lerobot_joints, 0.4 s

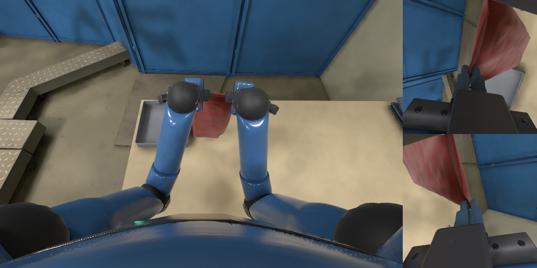R joints -19 13 138 -15 -106 -74, 529 -120 1196, 72 -1 -70, 69 -12 71, 5. L joints -29 18 129 -12 -102 -74, 543 5 1196, 70 -17 -70, -70 5 -71, 8. Torso joints 776. Base. Head 0 60. Camera 97 0 1685, 50 0 -87, 0 -100 0
{"right_j1.pos": -18.9, "right_j2.pos": 12.6, "right_j3.pos": 137.6, "right_j4.pos": -14.7, "right_j5.pos": -105.7, "right_j6.pos": -73.8, "right_grip.pos": 6, "left_j1.pos": -29.4, "left_j2.pos": 18.0, "left_j3.pos": 128.7, "left_j4.pos": -11.7, "left_j5.pos": -101.9, "left_j6.pos": -74.5, "left_grip.pos": 8, "t1.pos": 776.1, "forward.pos": 0.0, "left.pos": 0.0, "turn_left.pos": 0.0, "pan.pos": 0.0, "tilt.pos": 60.1}

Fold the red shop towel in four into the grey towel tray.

{"right_j1.pos": -25.7, "right_j2.pos": 16.6, "right_j3.pos": 131.2, "right_j4.pos": -17.6, "right_j5.pos": -102.4, "right_j6.pos": -71.9, "right_grip.pos": 6, "left_j1.pos": -21.5, "left_j2.pos": 16.2, "left_j3.pos": 132.1, "left_j4.pos": -8.6, "left_j5.pos": -101.7, "left_j6.pos": -77.5, "left_grip.pos": 8, "t1.pos": 776.1, "forward.pos": -0.1, "left.pos": -0.1, "turn_left.pos": 0.0, "pan.pos": -0.1, "tilt.pos": 60.1}
